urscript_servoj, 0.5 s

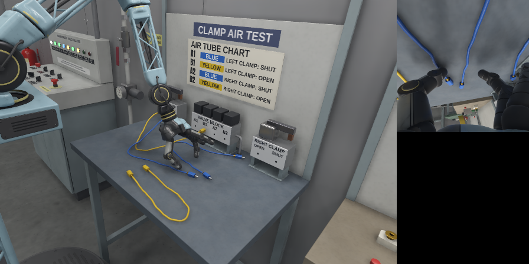R joints -7 50 -27 128 16 -9 -21, 566 -255 34, 16 -41 -90, 98 -2 19, 70, tips 0 -48 174, 30 124 157, 0 46 176, -30 124 157. Torso joints 630. Camera -48 -886 577, 66 62 -43, 70 -71 5
servoj([-0.1201, 0.8788, -0.4662, 2.2297, 0.2736, -0.1567, -0.3650])
rq_move(137)
set_thumb([0.000, -0.048, 0.174])
set_index([0.030, 0.124, 0.157])
set_middle([0.000, 0.046, 0.176])
set_ring([-0.030, 0.124, 0.157])
set_torso([0.630])

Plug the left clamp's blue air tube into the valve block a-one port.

servoj([-0.1243, 0.8164, -0.5135, 2.3032, 0.1972, -0.1682, -0.4358])
rq_move(152)
set_thumb([0.000, -0.042, 0.165])
set_middle([0.000, 0.040, 0.167])
